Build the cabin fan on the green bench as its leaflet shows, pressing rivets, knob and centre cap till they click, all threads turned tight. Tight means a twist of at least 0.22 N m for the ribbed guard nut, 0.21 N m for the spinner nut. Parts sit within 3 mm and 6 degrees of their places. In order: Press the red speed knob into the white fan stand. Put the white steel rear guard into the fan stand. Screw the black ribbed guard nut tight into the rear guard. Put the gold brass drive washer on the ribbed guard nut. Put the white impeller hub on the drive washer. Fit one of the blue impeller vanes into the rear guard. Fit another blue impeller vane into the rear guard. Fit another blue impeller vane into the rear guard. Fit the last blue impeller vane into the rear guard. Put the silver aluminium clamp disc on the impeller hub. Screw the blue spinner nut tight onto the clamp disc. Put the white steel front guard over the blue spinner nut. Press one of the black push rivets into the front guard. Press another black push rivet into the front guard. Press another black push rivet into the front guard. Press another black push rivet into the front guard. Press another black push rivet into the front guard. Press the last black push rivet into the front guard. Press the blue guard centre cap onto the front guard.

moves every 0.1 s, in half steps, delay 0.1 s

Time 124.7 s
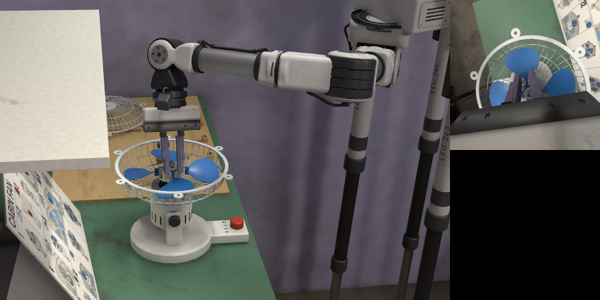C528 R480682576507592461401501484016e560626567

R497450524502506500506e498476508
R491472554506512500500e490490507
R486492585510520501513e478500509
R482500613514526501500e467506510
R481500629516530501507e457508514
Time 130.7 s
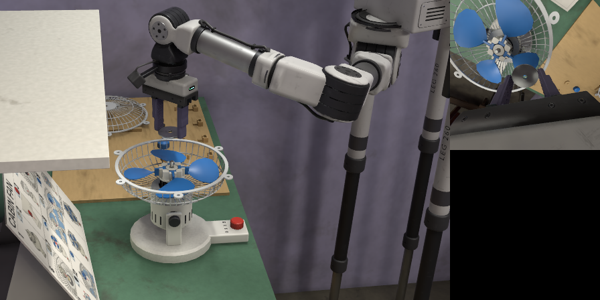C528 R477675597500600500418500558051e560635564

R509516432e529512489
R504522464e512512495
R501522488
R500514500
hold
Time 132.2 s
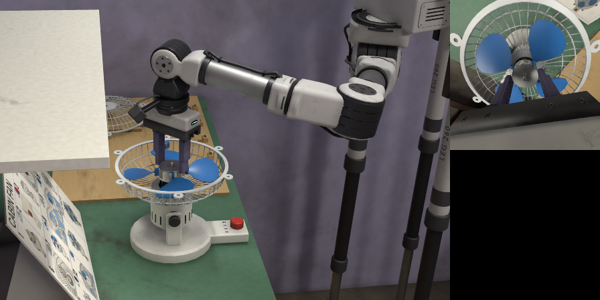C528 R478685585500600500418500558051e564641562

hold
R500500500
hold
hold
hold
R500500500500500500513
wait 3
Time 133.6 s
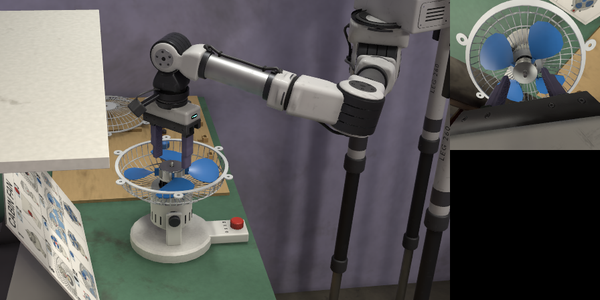C528 R478679585500600500418500558064e564638563

R494468540500494500500e488464509
R490486570500488500496e475482511
R485498597500482500500e459488516
R484500615500480500494e449486521
R484504623500480500500e441486527
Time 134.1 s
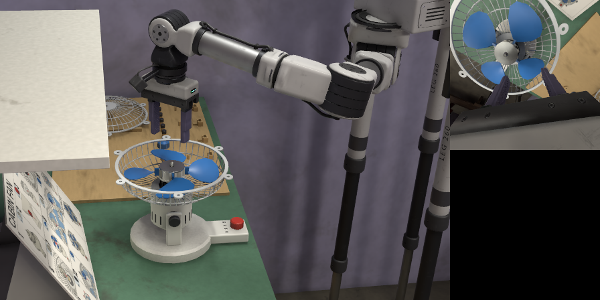C528 R476675605500600499412501548059e556631567

R484508623500480500497e436490531
R484520621502480500500e434494535
R484534619502480500497
R486546613500480500500
R486556609500482500500
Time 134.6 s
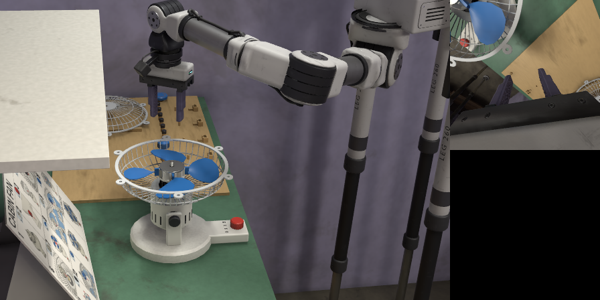C528 R472681636501600499405501531053e538631576

R487564605500482500500e434518547
R487566603502482500496e435520551
R487566603500482502500e435522557
R487568603500482502500e435528563
R487568603500482502500e439532565
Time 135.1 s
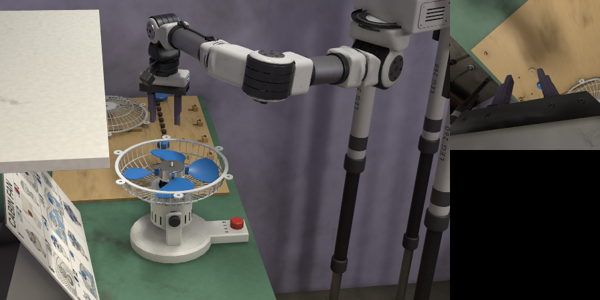C528 R468699664500600499401501514049e521637591

R487566601502484500496e442532569
R487562597502484500500
R490558586500486502500
R493552568500488502500
R494542546500492500500
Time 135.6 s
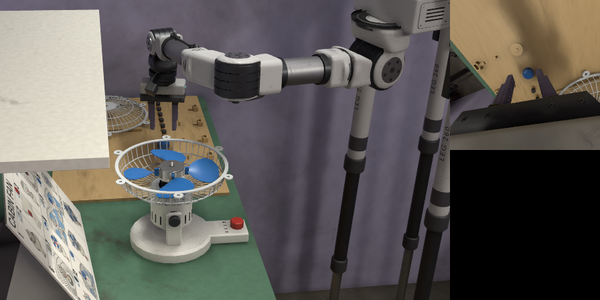C528 R466713685500600500400500502045e510644606

R497530524
R500520508
R500510500
hold
hold
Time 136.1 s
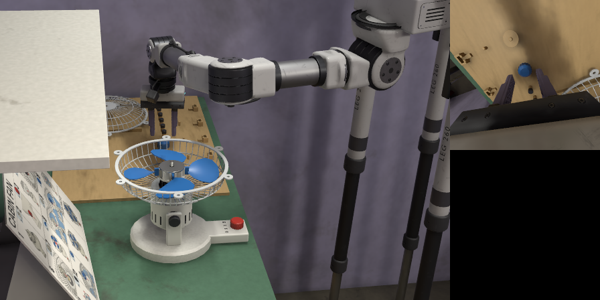C528 R465719690501600500400501499045e507648611

hold
R500510500
R500520500
R500530498e500506500
R500534498500500502500
R500528500
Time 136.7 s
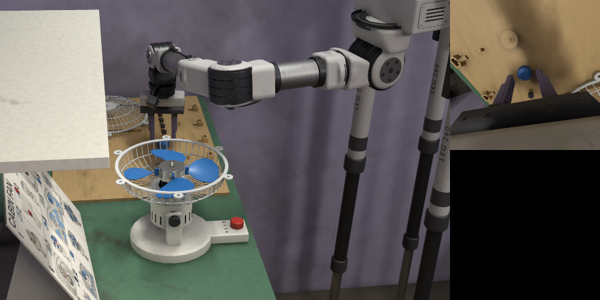C528 R465725690500600500400500499045e507650611

R502520502500500500473
hold
hold
hold
hold
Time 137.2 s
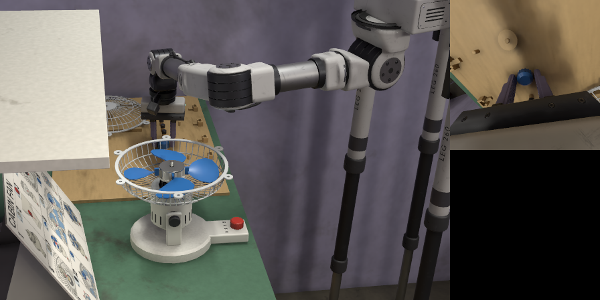C528 R465727690500600500400500499029e507652612

hold
R500498500
R500482500
R500464498
R500444492500498500500
R501430480500494500500e511462479
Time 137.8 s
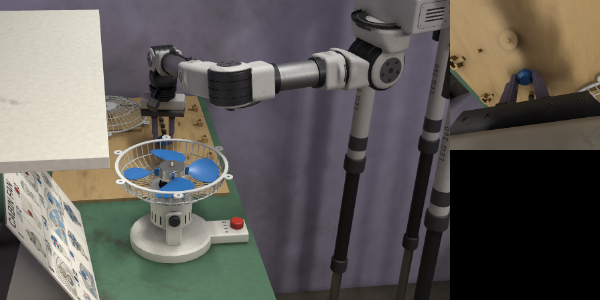C528 R465724690500600500400500499029e507650611

R505426450500488500500e524454457
R510430420500480500500e542458432
R513430399500476500500e554462421
R514428391500474498500e562458421
R514428391500472498500
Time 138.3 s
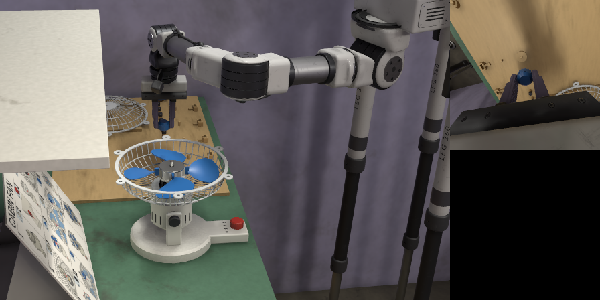C528 R467703672499600500401499484029e518638594

R514428391500472498500
R514426389500474498500
R514428389500474500500e573462446
R514430389498472500500e575460452
R516436385498472500500e574468458
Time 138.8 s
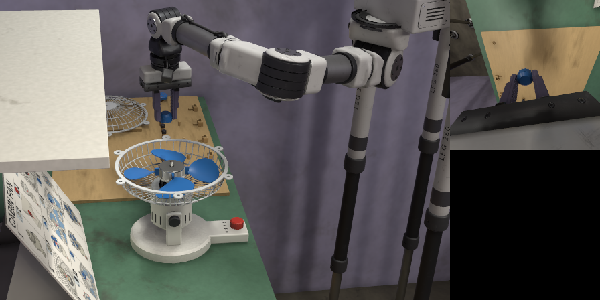C528 R471685643500600500408500461029e537628578

R516450381500470498500e574478460
R514462375500470498500e576486462
R517478371500468500500e572494466
R517490371498468500500e570502470
R516498375498470500500e561502475
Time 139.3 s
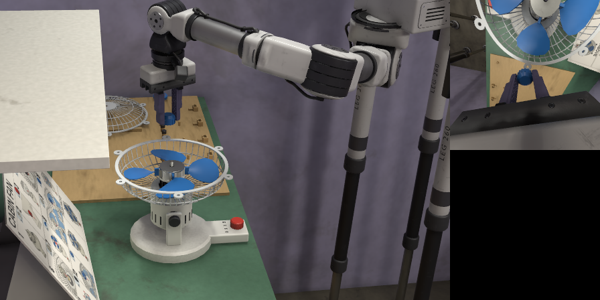C528 R475674611500600501422500437029e556625568

R516502385500472500500e553504481
R513508405500476500500
R510516430498482500500
R506520462
R503522486
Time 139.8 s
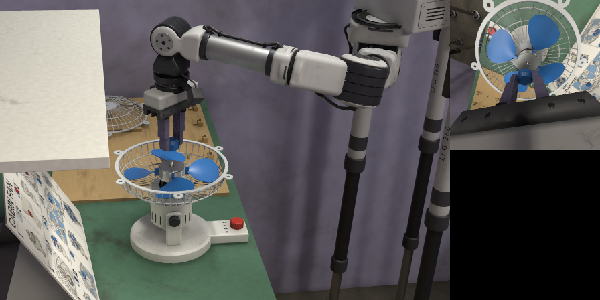C528 R478676586500600500438500422029e565628564

R500514498500500500500
R500506500
hold
hold
hold
R500508500
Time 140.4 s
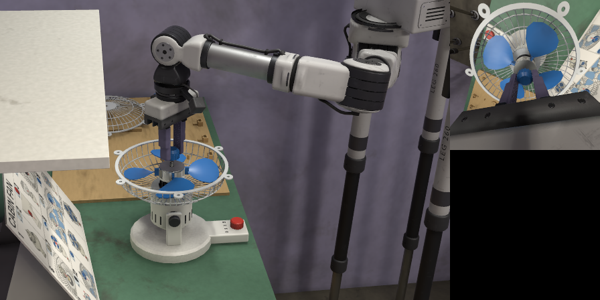C528 R478678585500600500438500422029e566629564

R500514500
R500518500
R500514500
R500512500
R502510500500508500500
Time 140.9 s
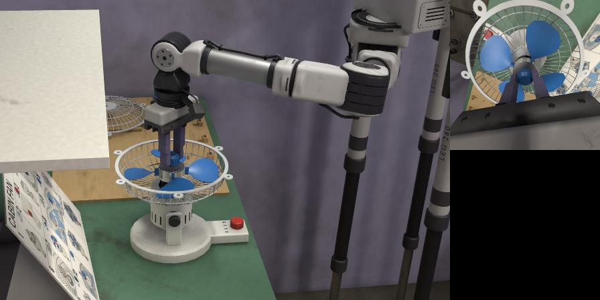C528 R478682585500600500438500422029e566630564

R502508500500548500500e502506498
R500504500500592500500e498512498
R500504500500618500500
R502504500500624500500e496518498
R502504500502624500500
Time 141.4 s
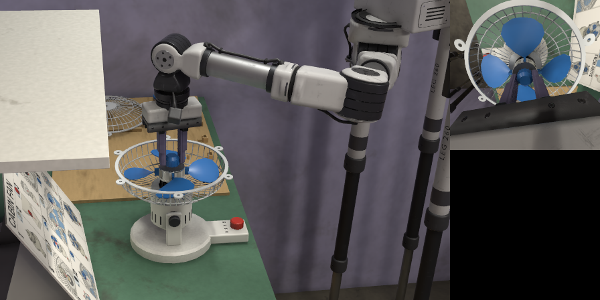C528 R478682585500600500403500476029e565633563

R502504500502624500500
R502504500500624500500e498518498
R502504500500622500500
R502504500500622500500e500514498
R502504500502624500500
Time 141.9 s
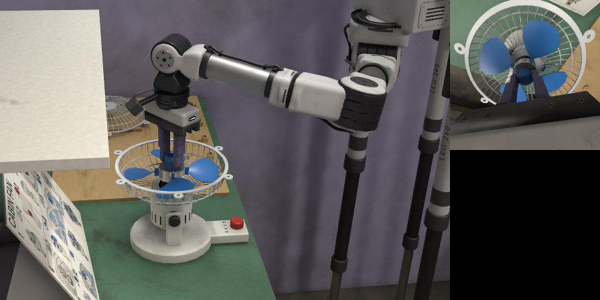C528 R478682585500600500434500575029e565638563

R502504500502624500500e496512500
R502504500502624500500
R502504500502624500500e498510500
R502504500502624500500
R502504500502624500500e496512500
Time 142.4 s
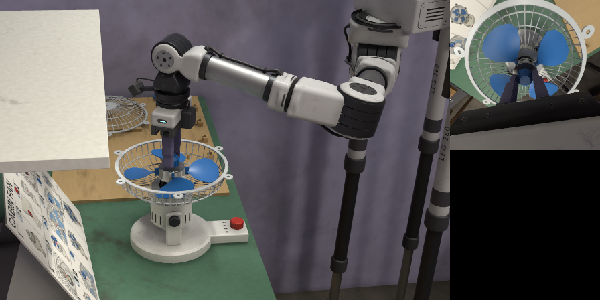C528 R478682585499600500547501588029e564641562

R502504500502624500500
R502504500502624500500e502488500
R502504500500622498500e506478500
R502504500500622500500e504488500
R500504500500624498500
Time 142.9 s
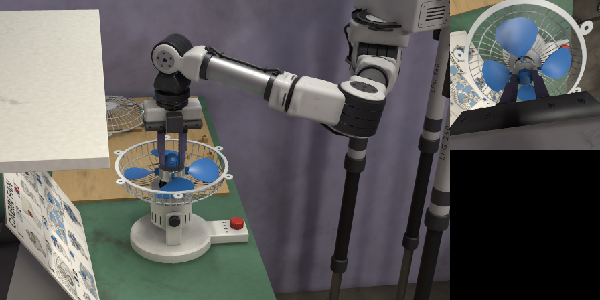C528 R478682585499600500600501509029e565640562

R500504500500624498500e496514500
R500504500502624500500e496512500
R500504500502624500500
R500504500502624500500e498510500
R500504500502624500500
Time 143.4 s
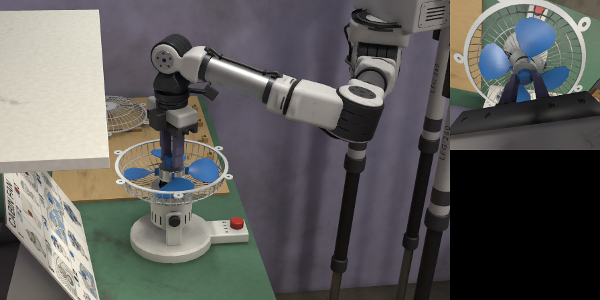C528 R478683585500600500544500410029e564643562

R500504500502616500500e498510500
R500504500502574500500
R500504500502530500500
hold
hold
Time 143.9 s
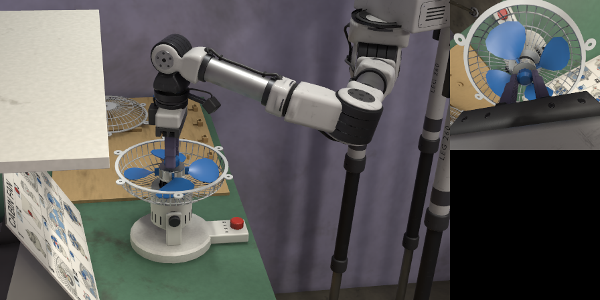C528 R478683585500600499490499401029e563644562

R500500500500500500500
hold
hold
hold
R500500500500500500513
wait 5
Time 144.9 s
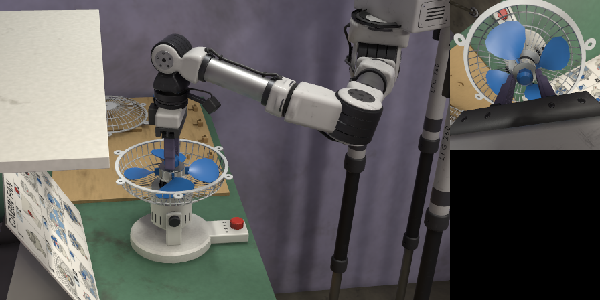C528 R478683585500600500490500401042e563644562

R500500500500498500500
R500502500500464500500e506472500
R500502500500418500500e510460501
R500500500500392500500
R500500500500386500500e506486500
R500500500500386500500e502480502
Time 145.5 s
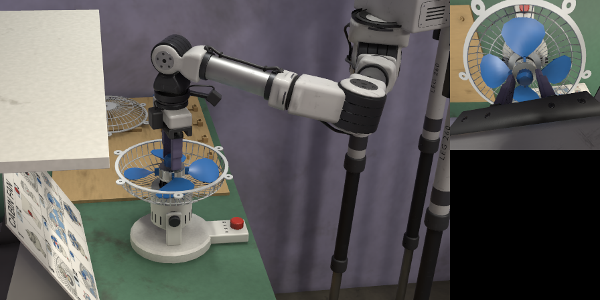C528 R478683585500600500546500411042e565639563

R500500500500386500500
R500498500500384500500e502482502
R500500500500384500500
R500500500498384500500e502482502
R502500500498386498500
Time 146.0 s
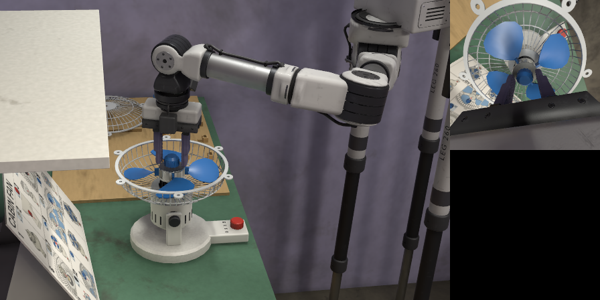C528 R478683585499600500600500505042e566634563

R500500500500386498500e500480504
R500500500500386500500
R500500498498384500500e504478504
R500500500500384500500
R500498500500386500500
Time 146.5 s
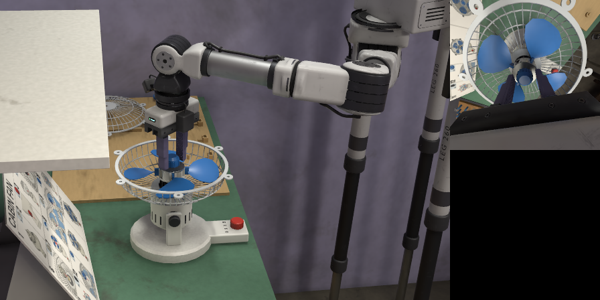C528 R478683585500600500556500583042e566630564

R500500500500386500500
R500500500498386500500
R500500500500384498500e502480504
R500500500500384500500
R500500500500386500500e502470508
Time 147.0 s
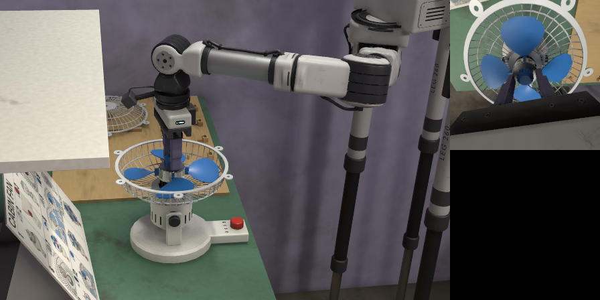C528 R478683585500600500448500585042e566625565

R500500500500386500500
R500498500500386500500
R500500500500386500500
R500500500500384498500
R500500500498384498500e498506498
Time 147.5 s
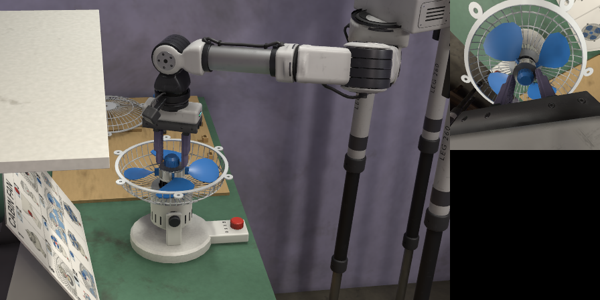C528 R478683585500600500400500509042e567621566

R500500500498386500500
R500500500500386500500
R500500498500388500476e502476508
R500500500500422500500
R500500500500466500500
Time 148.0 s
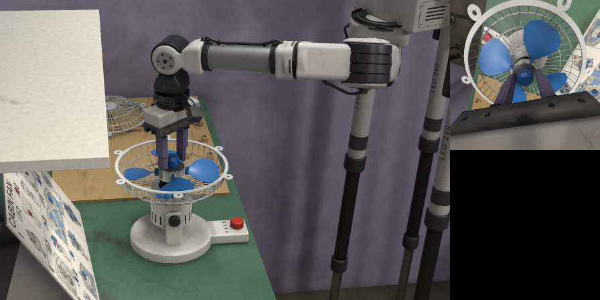C528 R478683585500600500439500421042e566619567

hold
hold
hold
R500500500500504500500
R500500500500538500500
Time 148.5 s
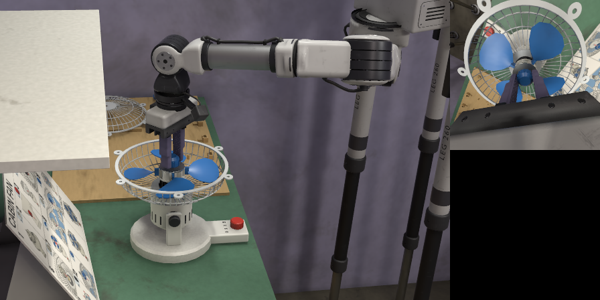C528 R478683585500600500444500417029e566618567

R500500500500582500500e500518494
R500500500500608500500
R500500500500614500500e500526492
R500500500502616500500
R500500500502616500500e502524492
